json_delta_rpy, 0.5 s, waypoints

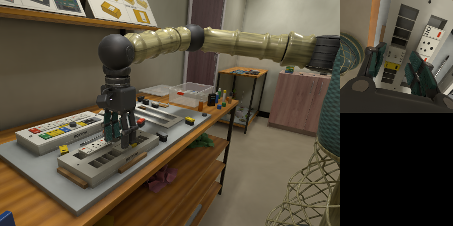R 832 -149 872, -1 0 -100, 67 -74 0, 53. Base. Camera 841 389 1138, -26 -91 -34, -97 25 5

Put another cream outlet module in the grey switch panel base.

{"arm": {"position": {"x": 28.9, "y": -188.0, "z": -0.6}, "rotation": {"roll": -0.5, "pitch": -0.1, "yaw": -29.7}, "grip": 0.47}}
